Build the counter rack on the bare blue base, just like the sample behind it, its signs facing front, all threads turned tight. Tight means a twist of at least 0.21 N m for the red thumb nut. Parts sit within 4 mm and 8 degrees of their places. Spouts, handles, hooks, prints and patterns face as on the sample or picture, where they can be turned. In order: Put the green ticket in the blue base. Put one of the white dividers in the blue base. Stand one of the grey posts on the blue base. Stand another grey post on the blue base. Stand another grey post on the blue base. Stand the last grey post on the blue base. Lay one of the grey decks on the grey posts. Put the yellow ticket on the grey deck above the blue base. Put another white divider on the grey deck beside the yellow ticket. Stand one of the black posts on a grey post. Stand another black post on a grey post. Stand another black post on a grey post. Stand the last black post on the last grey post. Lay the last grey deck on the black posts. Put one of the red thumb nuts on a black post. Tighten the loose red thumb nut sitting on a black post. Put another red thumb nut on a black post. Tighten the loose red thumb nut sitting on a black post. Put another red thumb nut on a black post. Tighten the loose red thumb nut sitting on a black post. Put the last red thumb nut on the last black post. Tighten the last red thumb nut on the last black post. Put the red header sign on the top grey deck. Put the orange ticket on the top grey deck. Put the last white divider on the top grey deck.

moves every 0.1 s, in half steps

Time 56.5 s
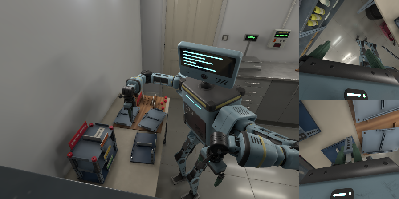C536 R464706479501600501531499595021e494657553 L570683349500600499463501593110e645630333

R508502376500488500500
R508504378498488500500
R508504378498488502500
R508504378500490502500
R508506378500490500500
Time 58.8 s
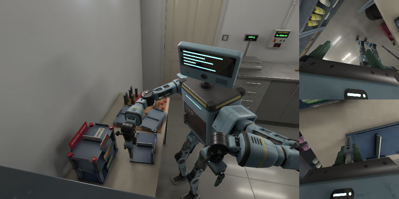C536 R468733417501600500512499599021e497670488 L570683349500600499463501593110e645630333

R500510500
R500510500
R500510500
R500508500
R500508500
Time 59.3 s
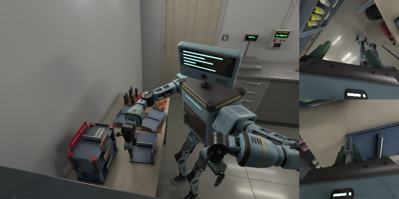C536 R468736418501600500512500599021e497671488 L570683349500600499463501593110e645630333

R500510500
R500510500
R500510500
R500510502
R500510502
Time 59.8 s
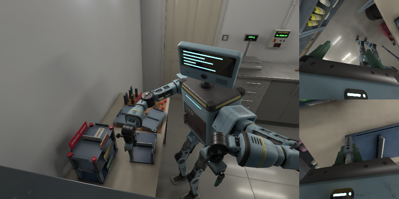C536 R468739418501600500512500599021e497672488 L570683349500600499462501593110e645630333

R500508500
R500508500
R500508500
R500506500
hold
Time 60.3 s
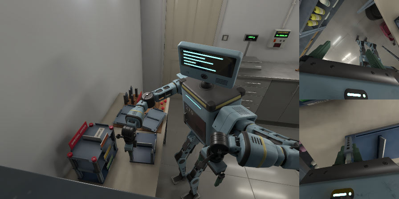C536 R468740418501600500512500599021e498673488 L570683349500600499463501593110e645630333

hold
R500500500
hold
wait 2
R500500500500500500511
hold
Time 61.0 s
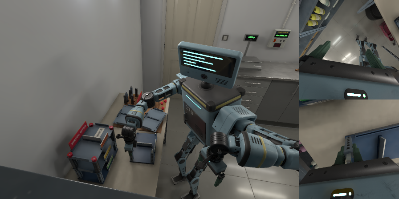C536 R468740418501600500512500599028e498673488 L570683349500600499462501593110e645630333

hold
hold
hold
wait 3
R500494500
R500482500
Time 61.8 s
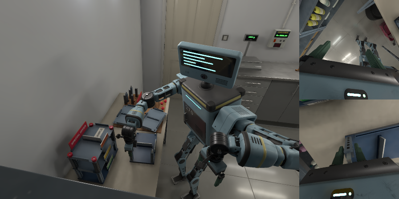C536 R468739418501600500512499599032e498673488 L570683349500600499462501593110e645630333

R498460500
R498438500
R500416502
R500404506
R496406522500498500500
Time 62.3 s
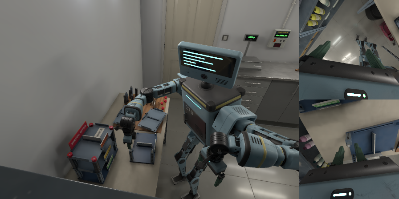C536 R468721418501600500512500599032e495664490 L570683349500600499462501593110e645630333

R493418544
R487436574500496500500
R484454598500492500500
R482476612500488498500
R480490618500486498500
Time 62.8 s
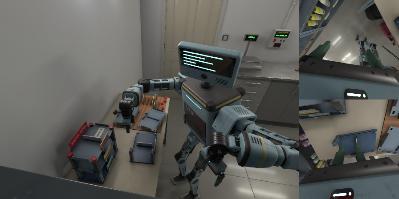C536 R464705443501600500504500600032e489656512 L570683349500600499463501593110e645630333

R480500620500486500500
R480504620500486500500
R480506618502486498500
R480508618502486498500
R482510618500486500500
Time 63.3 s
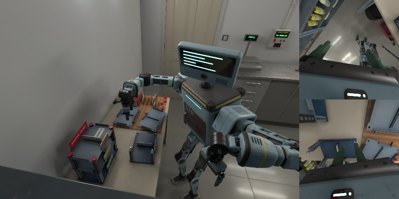C536 R458707476501600500491500600032e490658542 L570683349500600499462501593110e645630333

R482510620500486500500
R480510620500486500500
R480512620502486500500
R480514618502486500500e539498573
R482514618500486500500
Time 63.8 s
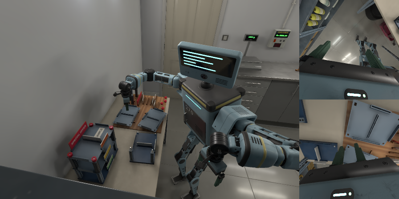C536 R453710509501600500477500597032e500659566 L570683349500600499463501593110e645630333

R482514618500486500500
R480514618502486498500
R480512618502486500500
R480514618500486500500
R480514620500486500500
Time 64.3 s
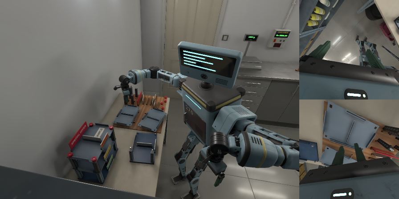C536 R447714541501600500465500594032e511660581 L570683349500600499462501593110e645630333

R480514620500486500500
R482514618500486500500
R482514618500486500500
R480512618502486500500
R480514616502488500500
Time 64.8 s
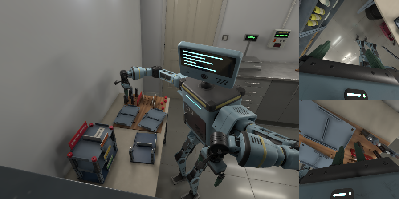C536 R442717574502600500453501588032e517661587 L570683349500600499462501593110e645630333

R482516610500490502500e498496498
R482516604500490502500
R485514586
R489516562
R493514536502498500500
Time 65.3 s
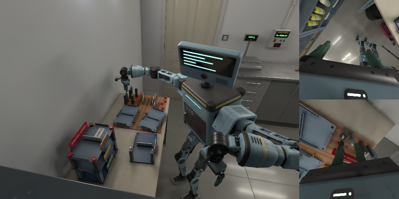C536 R438721598501600500448501586032e514662583 L570683349500600499462501593110e645630333

R496512518
R498506508
hold
hold
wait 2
R500508500
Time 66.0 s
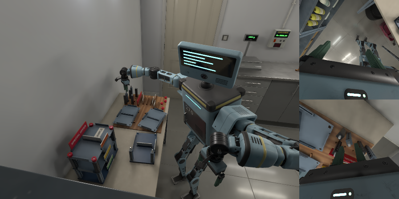C536 R438722600501600501448500585032e512662582 L570683349500600499463501593110e645630333

R500518500
R500528500
R500534502
R500544502
R500550500
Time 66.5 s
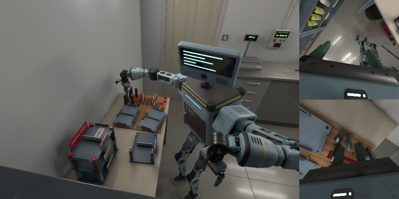C536 R438731600501600501448500585032e511665581 L570683349500600499463501593110e645630333

R498550498
R498544500
R500532500
R500520500
hold
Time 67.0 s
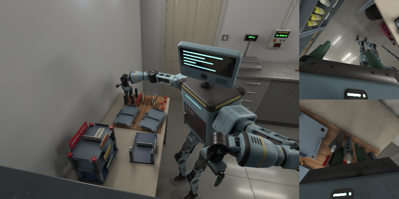C536 R438741600501600501448500585032e510670578 L570683349500600499463501593110e645630333

R500502500
hold
hold
R500500500500500500468
hold
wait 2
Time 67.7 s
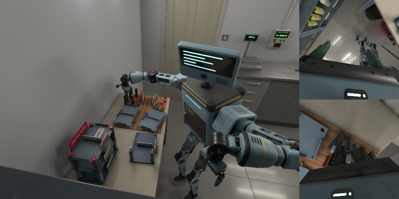C536 R438741600501600501448500585022e510670578 L570683349500600499463501593110e645630333

hold
hold
R500490500
R500476500
R500456500
R502436500
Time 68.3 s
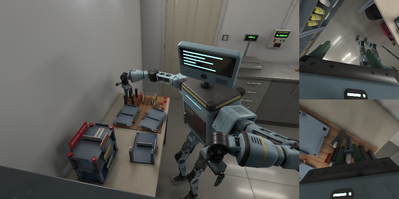C536 R438734600501600501448500585021e511668580 L570683349500600499463501593110e645630333

R500414500
R502398500
R506398490
R512408480
R523428460500502500500
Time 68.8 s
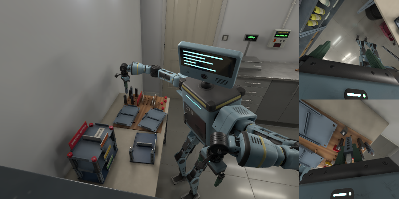C536 R439709596501600501448500585021e514659584 L570683349500600499462501593110e645630333

R537446439500506500500
R549468419500512498500
R555488407498518498500
R558506399498518500500
R560516395498518500500
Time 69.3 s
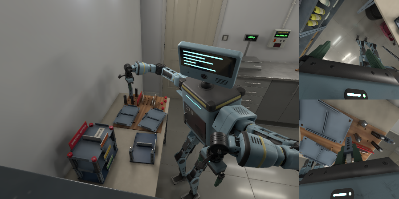C536 R453704573500600501459499591021e526658594 L570683349500600499463501593110e645630333

R562522393498518498500
R560524393498518498500
R558524393498516498500
R556524391498516498500
R554526389498518498500e478502486
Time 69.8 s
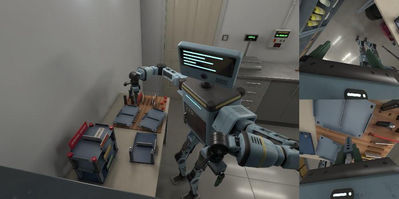C536 R470710544501600501475500597021e528659595 L570683349500600499463501593110e645630333

R552526389498518500500e468498479
R550524389500516500500
R548524389500516500500
R548524389498518498500
R548526389498518498500
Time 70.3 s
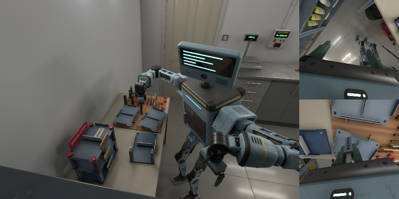C536 R484717514501600501491500600021e516660586 L570683349500600499462501593110e645630333

R550524391498516500500
R554524395500516500500e439510429
R560524399500518500500e441510423
R566524403498518500500e447516417
R573526415498516500500e455520419
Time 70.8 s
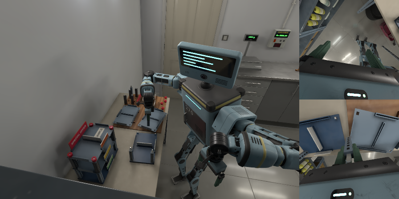C536 R498723488501600500505499600021e500664565 L570683349500600499462501593110e645630333

R573526429500512500500e465522423
R559528447500508500500e475524436
R541530463e485522456
R524530482
R510520494
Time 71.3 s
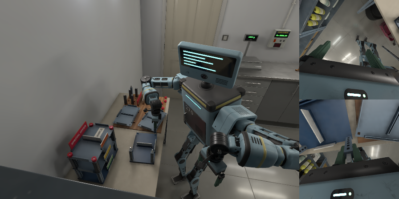C536 R513731475501600501511499599021e493670550 L570683349500600499463501593110e645630333

R502510498
R500502500
R500500500
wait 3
R500502500
R500506500500500498500
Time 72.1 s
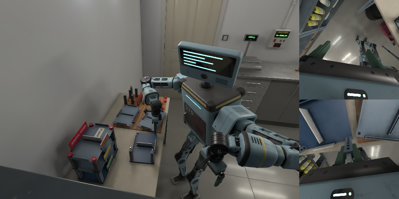C536 R513732475501600500511500599021e493671550 L570683349500600499463501593110e645630333

R500510502
R500512502
R500512500
R500510500
R500510500
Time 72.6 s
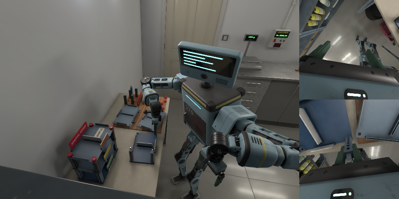C536 R513735475502600500511499599021e494673550 L570683349500600499463501593110e645630333

R500510500
R500510500
R500512500
R500512500
R500510500
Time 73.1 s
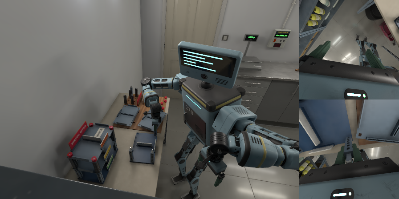C536 R513739476502600500511499599021e494674550 L570683349500600499463501593110e645630333

R500508500
R500508500
R500506500
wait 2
R500500500
hold
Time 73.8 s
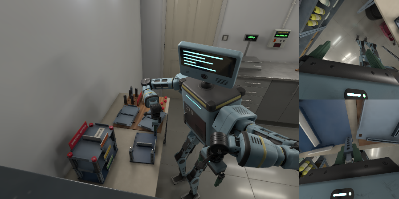C536 R513740476502600500511499599021e494675550 L570683349500600499463501593110e645630333

hold
hold
R500500500500500500511
hold
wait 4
R500492500
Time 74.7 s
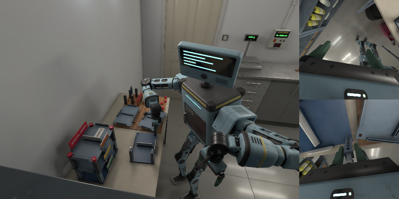C536 R513740476502600500511499599032e494675550 L570683349500600499463501593110e645630333

R500482500
R500462500
R500442500
R498428502
R492426506
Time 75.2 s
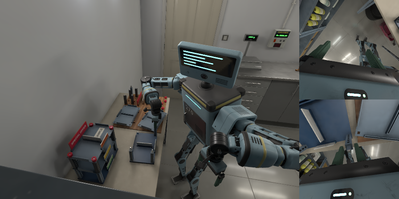C536 R513730476502600500511500599032e493669551 L570683349500600499463501593110e645630333

R474436520500498500500
R455452537500494498500
R435474555500484494500e527476564
R421490569500474492500
R425498587500468492500
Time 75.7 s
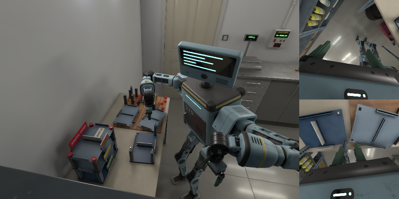C536 R498716487505600500500500600032e499662564 L570683349500600499463501593110e645630333

R438502601502464492500
R452504609502464492500
R464504613502464490500
R472502618504464492500
R476502620504464492500
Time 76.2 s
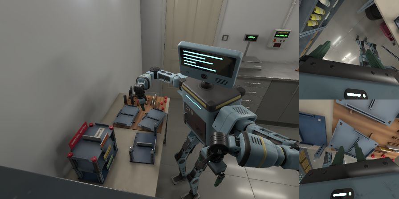C536 R486717517513599504467500594032e514662584 L570683349500600499462501593110e645630333

R478502620504464492500
R480504618506464492500
R478502620506464492500
R474502620506464492500
R472502618506466494500
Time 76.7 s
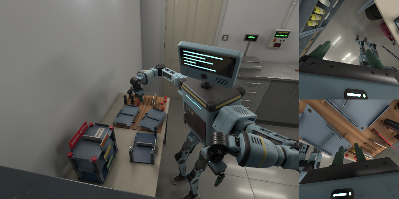C536 R479718550518597513438501578032e527660594 L570683349500600499463501593110e645630333

R470504619508466494500
R466502619508464494500
R462502617508464494500
R460502617508464496500
R458502615508464496500
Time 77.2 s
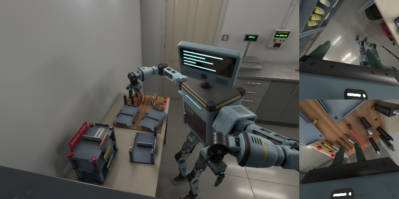C536 R471718580518595524418501557032e532660597 L570683349500600499463501593110e645630333

R454502615508464498500
R452502613510464498500
R450502613510464498500
R448504611510466498500e474500484
R450506607508470500500
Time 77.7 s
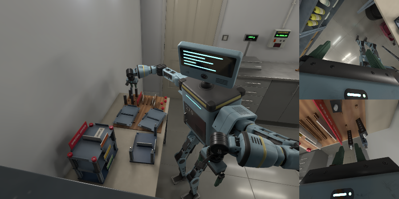C536 R459719612512593535404502528032e528660595 L570683349500600499463501593110e645630333

R454504597508476502500
R463508579506486500500
R469508557502492502500
R479510534502496502500
R488508516
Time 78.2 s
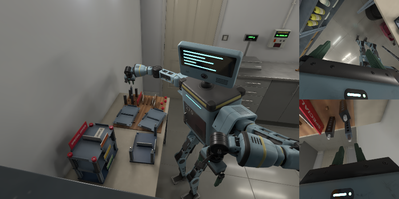C536 R449721634507591540401501513032e518662587 L570683349500600499463501593110e645629333

R494504504
R496502500
hold
hold
hold
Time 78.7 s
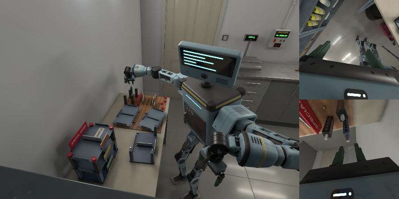C536 R448722635506591541401501513032e517663586 L570683349500600499463501593110e645629333

R500508500
R498516500
R498526500
R498534500
R498544500
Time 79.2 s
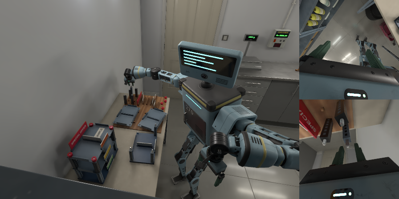C536 R448728635506591541401501513032e516665585 L570683349500600499463501593110e645629333

R500552500
R500552500
R500546500
R500532498
R500518498
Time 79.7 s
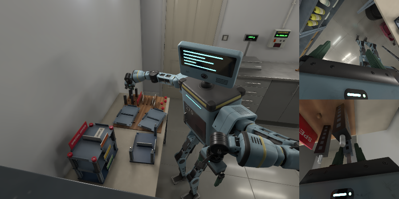C536 R448740635506591541401501513032e513671581 L570683349500600499463501593110e645629333

R500508500
hold
hold
hold
R500500500500500500468
hold
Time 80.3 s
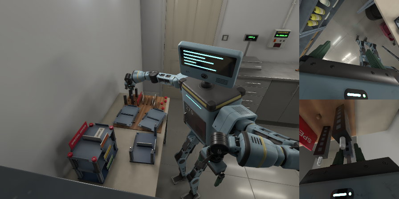C536 R448741635506591541401501513023e512671581 L570683349500600499463501593110e645629333

hold
hold
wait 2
R500500500500502500500
R500498500500508500500
R500494500500510500500
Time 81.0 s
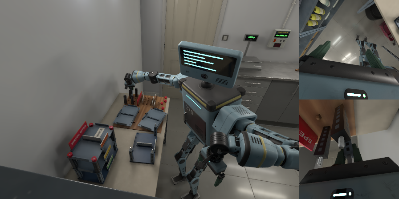C536 R448740635508591541401501516021e511672579 L570683349500600499463501593110e645629333

R500492498500506500500
R500490500
R500490500
R500490500
R500490500
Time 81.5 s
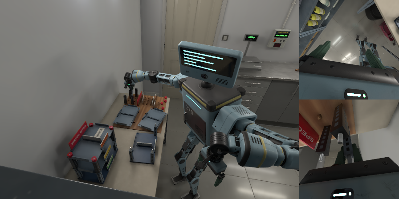C536 R448738635508591541402501518021e511671579 L570683349500600499463501593110e645629333

R500490500
R500490500
R500490500
hold
R500496500
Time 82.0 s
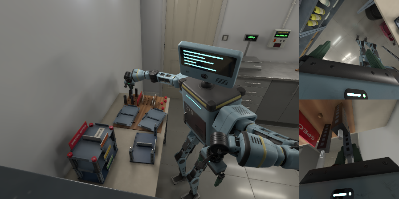C536 R448736635508591541402501518021e512669581 L570683349500600499463501593110e645629333

hold
hold
hold
R500490500
R500478500
R502458500
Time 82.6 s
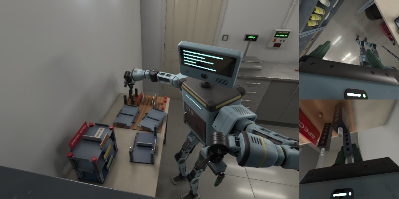C536 R448733635508591541402501518021e512668581 L570683349500600499463501593110e645629333

R500438500
R500418500
R502406494
R506410478
R507422456
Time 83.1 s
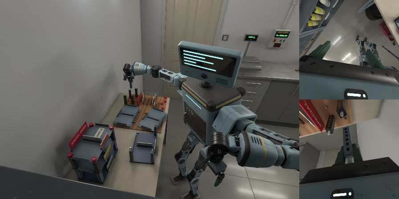C536 R448712633508591541402501518021e517660587 L570683349500600499463501593110e645629333

R511440430
R517458408
R520478392
R520492382498498500500
R522504380
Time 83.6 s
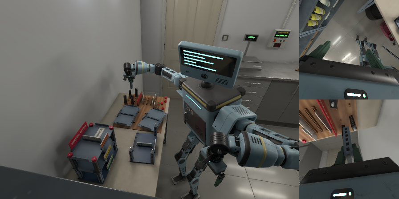C536 R453701607507591541401500517021e525658593 L570683349500600499462501593110e645629333

R522510380498498498500
R520514378e488496492
R520518378
R520520378498498500500
R522524380
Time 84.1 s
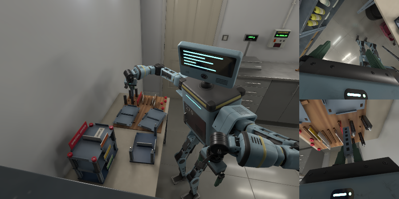C536 R459705575506591541401500515021e522658591 L570683349500600499462501593110e645629333

R522528380
R520530380500498498500
R520530380
R520530382e451504451
R520532384498498500500
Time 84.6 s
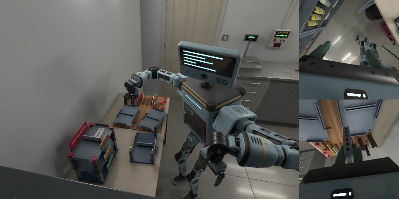C536 R464712545506591541401501514021e510660580 L570683349500600499463501593110e645629333

R520532384e449500437
R522532384e449488429
R520530386500498500500e451486421
R520530386e453486413
R522532386498498498500e456494407
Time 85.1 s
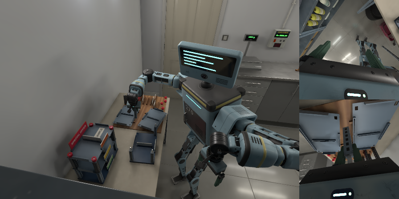C536 R470721514506591541401501512021e496658559 L570683349500600499463501593110e645629333

R520530390
R518528396
R515528414
R511526436
R507520462
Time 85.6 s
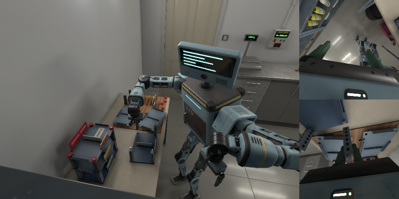C536 R475729485506591541401501512021e489662536 L570683349500600499463501593110e645630333

R504514482
R502508494
R500504498
hold
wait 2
R500500500
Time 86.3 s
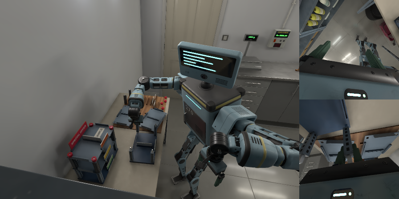C536 R476732483506591541401501512021e489663534 L570683349500600499462501593110e645630333

R500504500500500502500
R500508500
R500510500
R500510500
R500510500
